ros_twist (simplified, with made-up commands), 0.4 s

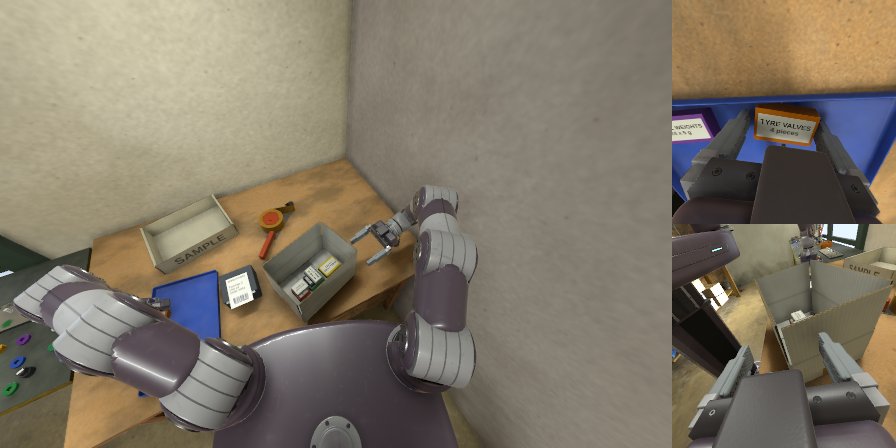R 408 -152 167, -39 88 -28, 92 40 -4, 94. L 298 573 18, 0 -1 -100, 100 -2 0, 91. Base. Camera 16 -8 868, 59 -8 -80, -13 -99 0

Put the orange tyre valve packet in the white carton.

right_twist: {linear: {x: 0.000, y: 0.000, z: 0.000}, angular: {x: 0.00, y: 0.00, z: 0.00}}
right_gripper: {position: 0.094}
left_twist: {linear: {x: -0.001, y: 0.000, z: 0.000}, angular: {x: 0.01, y: 0.00, z: 0.00}}
left_gripper: {position: 0.087}
cmd_vel: {linear: {x: 0.000, y: 0.000}, angular: {z: 0.000}}
